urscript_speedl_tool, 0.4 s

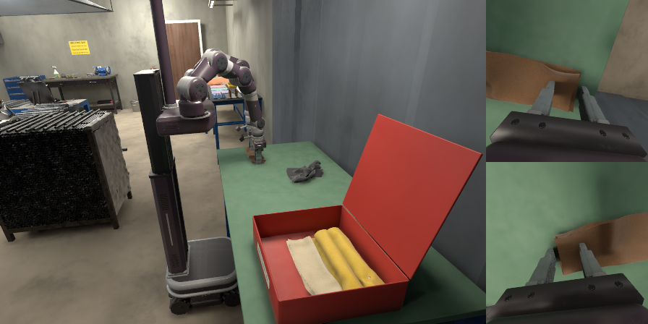R 59 617 1440, -1 100 3, -12 -3 99, 47. L 31 617 1655, 0 100 -3, -12 3 99, 47. Base. Camera 631, -2 40 92, 100 4 0

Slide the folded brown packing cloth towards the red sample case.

speedl(in_tool([0.000, 0.022, 0.001, 0.00, 0.00, 0.00]), a=5) # right
rq_move(148) # right
speedl(in_tool([-0.001, -0.023, 0.001, 0.00, -0.01, 0.00]), a=5) # left
rq_move(145) # left
set_base([0.000, 0.000, 0.000])
